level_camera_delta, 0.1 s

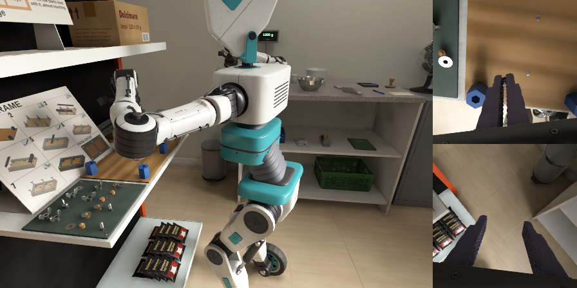R 26 302 1425, -25 89 38, 83 0 56, 58. L -280 381 774, -1 100 0, -12 0 99, 6. Base. Camera 435, -1 40 92, 100 1 0

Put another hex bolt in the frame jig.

L521497549500498500494 B500500500
